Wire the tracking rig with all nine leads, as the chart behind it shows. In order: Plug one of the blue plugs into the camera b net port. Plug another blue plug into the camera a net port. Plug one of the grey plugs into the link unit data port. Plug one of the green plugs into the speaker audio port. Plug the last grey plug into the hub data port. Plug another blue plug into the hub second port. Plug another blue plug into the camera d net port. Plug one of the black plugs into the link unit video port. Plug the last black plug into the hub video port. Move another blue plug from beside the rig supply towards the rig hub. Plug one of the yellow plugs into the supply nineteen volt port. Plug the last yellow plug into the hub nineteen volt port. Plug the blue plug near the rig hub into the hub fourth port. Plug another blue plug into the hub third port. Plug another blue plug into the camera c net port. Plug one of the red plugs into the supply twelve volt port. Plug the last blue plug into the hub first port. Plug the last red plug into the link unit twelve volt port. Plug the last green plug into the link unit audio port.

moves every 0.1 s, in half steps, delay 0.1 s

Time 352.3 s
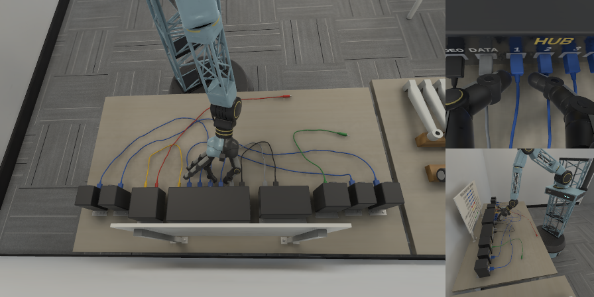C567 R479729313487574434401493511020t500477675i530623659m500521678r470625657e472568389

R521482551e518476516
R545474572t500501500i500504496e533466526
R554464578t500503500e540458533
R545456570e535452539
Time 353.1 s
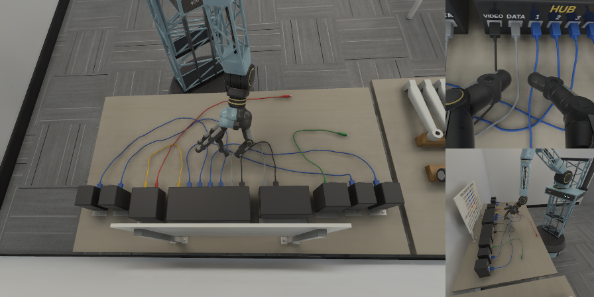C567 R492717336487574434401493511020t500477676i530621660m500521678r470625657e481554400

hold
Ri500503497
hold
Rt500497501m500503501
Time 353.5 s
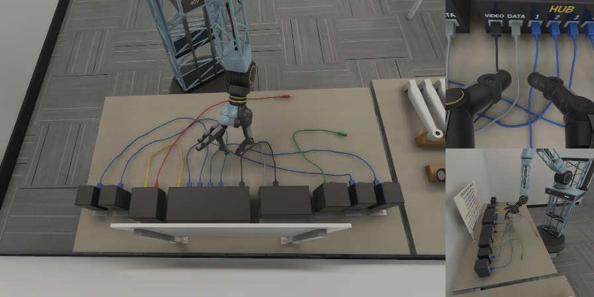C567 R492716336487574434401493511020t500477676i530620661m500521678r470625657e481553401

Rt500481506i500503497m500520505
Rt500460507m500545505
Rt500442501i500503497m500558500
Rt500448496i500503497m500551495
Rt500467494i500506495
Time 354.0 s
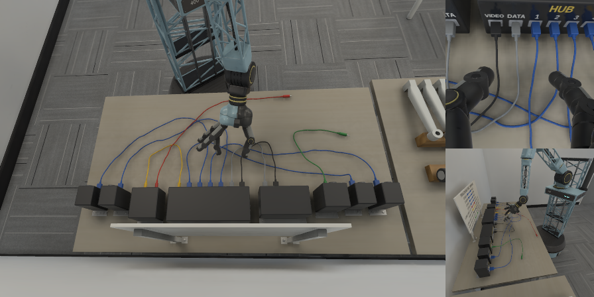C567 R492716336487574434401493511112t500434683i530618663m500570684r470625657e481553401

Rt500482495m500513496
Rt500489496i500508493
Rt500493497i500503497m500501499
R505500507500496500500t500501498m500497499
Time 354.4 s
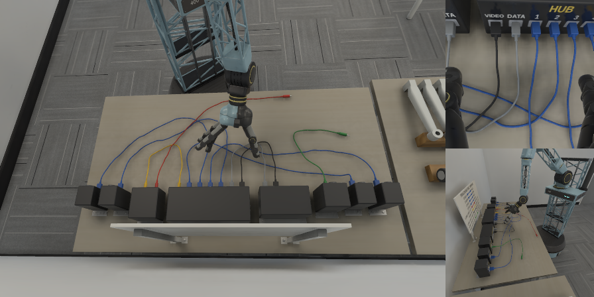C567 R492716336487574434401493511152t500408677i530625657m500590679r470625657e481553401

R514500520500490500500t500507500m500493500
R528498541500480500500t500510500m500491500
R543500560500468500500t500510500m500490500
R551502569500458500500t500509499m500490499
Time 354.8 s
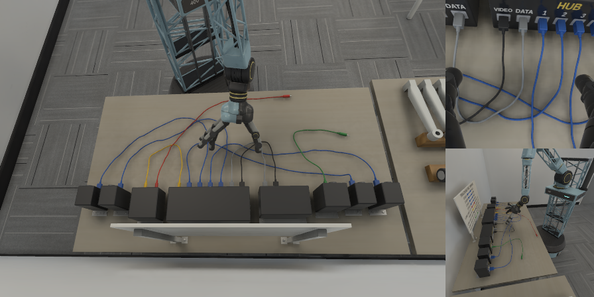C567 R495716341492574433400492503146t500414677i530624657m500583679r470625657e480552401

R551502569500452500500t500508499m500489499
R549502568500450497500t500507499m500490499
R546506565500450497500t500506500m500490500
R545510564501448499500t500507500m500489501
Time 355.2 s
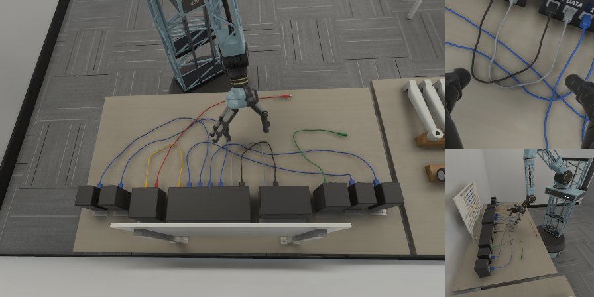C567 R508716358518574435407492465120t500425676i530624657m500568678r470625657e475552400

R545514561501448499500t500507500m500489501
R543514560499448499500t500508500m500488500
R542512558499448499500t500509500m500489500
R542512558501448499500t500509500m500489499
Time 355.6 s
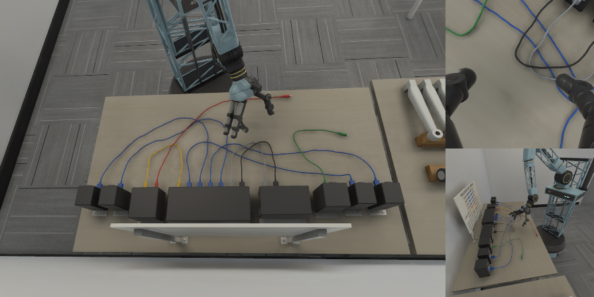C567 R517719370538574444423491436102t500432676i530624657m500557678r470625657e471554397

R543514560501448499500t500509500m500489494
R543514560501448499500t500509500m500488488e484516488
R545514561501448499500t500509500m500489485
R546516565501448499500t500509500m500490488
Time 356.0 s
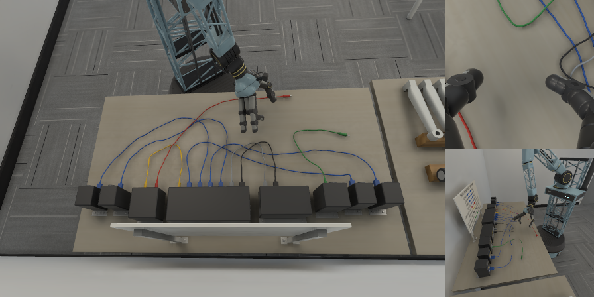C567 R527721383556574462453490412077t500441676i530624657m500541672r470625657e468558395

R548520567500450500500t500509497m500491493
R548524564500454500500t500510491m500490497
R546524562501460499500t500511487m500490499
R537520552501468499500t500511485m500490500
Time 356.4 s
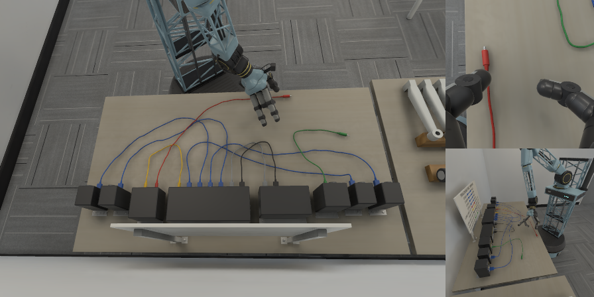C567 R537726398566574484488490401053t500453673i530624657m500529660r470625657e469563392

R525514535501480501500t500510489m500495500
R515508519501490501500t500509494m500495500
R506504508t500507498
R500502503501498499500t500506500
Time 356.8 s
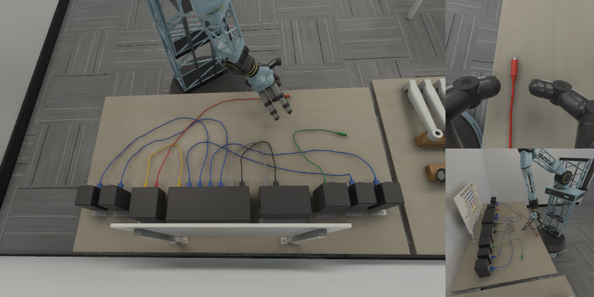C567 R543729407567574496504490401031t500466658i530624657m500521660r470625657e472567390

R500500500t500505501
R500498500500500500500t500507500
hold
R500500500t500505500
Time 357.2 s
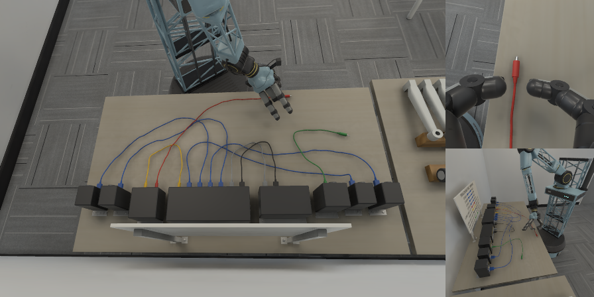C567 R543729407567574496505490401021t500474658i530624657m500518660r470625657e472567389

Rt500505500
R503504500t500500499m500498499
R510512501t500502498i500495504m500493497r500497502
R517524502500502500500t500499500i500501500m500499500r500500499
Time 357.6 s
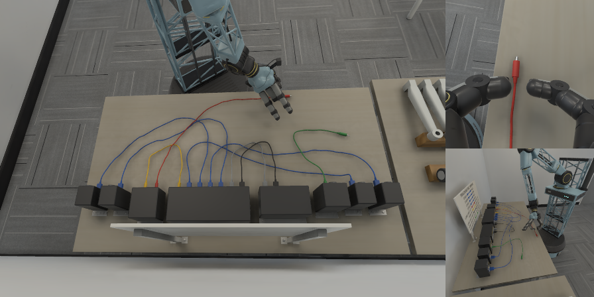C567 R544730407567574496505490401016t500478658i530624657m500517660r470625657e473568389

R524534500500504500500t500503499i500499501m500498499r500499501
R523538499t500502501i500503498m500504502r500502498
R514538502
R507530501e526528491
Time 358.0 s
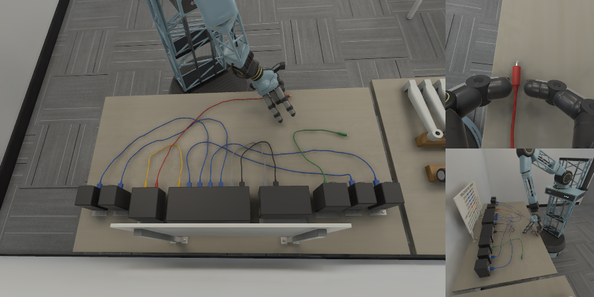C567 R548736407567574496504491401013t500479657i530624658m500515659r470624657e478575386

R503520500e522516496
R501510501r500499501e510508498
Rr500498502e501504499
Rm500499500r500499502
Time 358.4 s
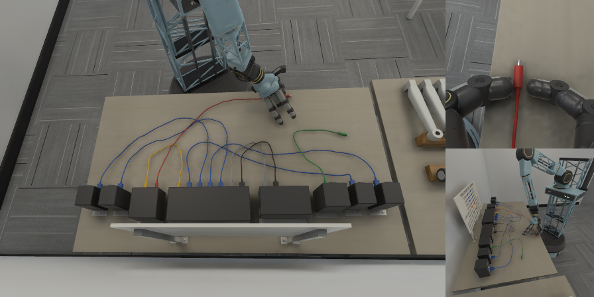C567 R549740407567574495504490401015t500480657i530625657m500518660r470626656e482579385

Rt500504501m500496500r500499501
Rm500495500
Rt500504501m500495500
Rt500504500m500495500
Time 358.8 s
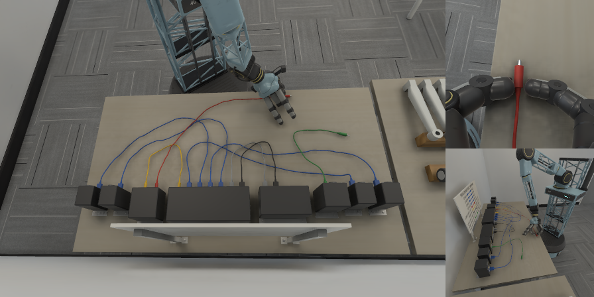C567 R549740408567574495504490401008t500483658i530625657m500514660r470626656e483579386

Rm500495500
Rt500499500m500499499
Rt500505497i500497502m500490494r500495504
Rt500510493i500494505m500482487r500493506
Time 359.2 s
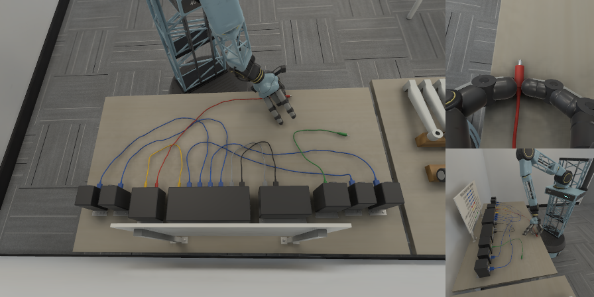C567 R549740407567574495504490401005t500484658i530625657m500512661r470626656e482579386

Rt500514491i500493506m500477484r500493506
Ri500492506r500493506
Rt500515491i500492506m500476484r500493506
Ri500492506r500493506
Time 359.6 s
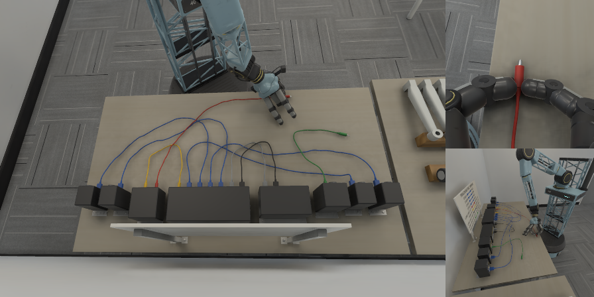C567 R549741407567574494503489401004t500484658i530618663m500512660r470624657e483579386

Ri500492505
R500502503i500492505r500493506
Ri500492505
Ri500492505r500492506
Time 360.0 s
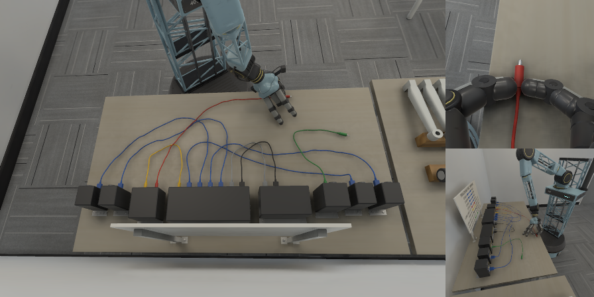C567 R549740407567574494503489401004t500484658i530607670m500512661r470624658e483578386

Ri500492504
hold
hold
R500500503i500496501r500492506
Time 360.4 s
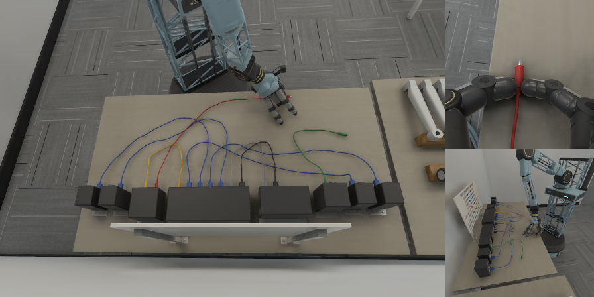C567 R549740407567574494503488401004t500485658i530598675m500512661r470622658e483578386

R500496503
R500492503
R500488503r500492506
R501478499503502500500r500492506
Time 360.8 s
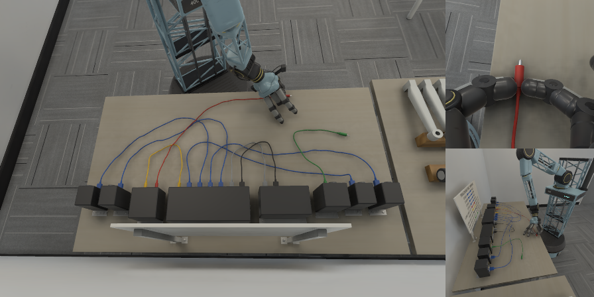C567 R549739407567574494503489401004t500485658i530594676m500512661r470616663e482577386

R501468493r500492505
R497458473500512500500t500511493i500499501m500481488r500492505
R495450445497528500500t500508495i500497502m500486491r500492505
R497456425497540500500t500507496i500498501m500487492r500493504
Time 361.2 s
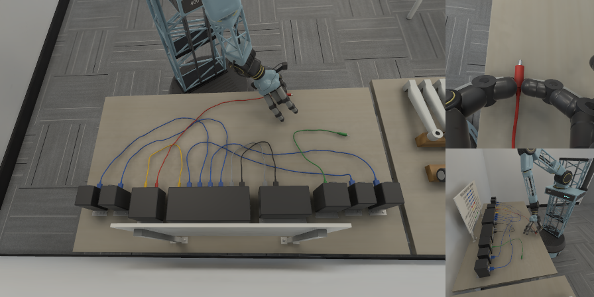C567 R549731403566574489496490401004t500484658i530594676m500512661r470608669e480570389

R496468414497546500500t500509495i500499500m500484491r500493504
R495478410496550502500t500510494i500501499m500482489r500494504
R495484412495552503500t500512493i500502499m500480487r500495503
R498486415495554503500t500513492m500478485r500494503
